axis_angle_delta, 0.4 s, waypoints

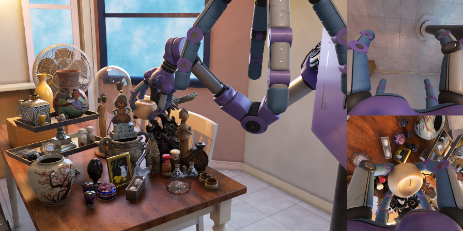R 659 -438 345, 48 -7 -88, 52 -78 34, 85, tips 0 -50 179, 54 0 178, 0 54 179, -52 0 178. L 329 363 593, 0 0 -100, 0 -100 0, 195, tips 0 110 179, 110 0 179, 0 -110 179, -110 0 179. Camera 393 825 666, 12 -96 -26, -99 -12 0

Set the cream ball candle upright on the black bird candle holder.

right position: 0.9 -11.0 9.7; rotation: -0.08 -0.18 -0.98 5.0; gripper: 7.1; thumb: 0.0 1.5 -0.5; index: -2.2 0.1 -0.7; middle: 0.0 -2.2 -0.7; ring: 2.0 0.0 -0.6
left position: 0.0 0.0 0.0; rotation: 0.94 0.33 -0.03 0.1
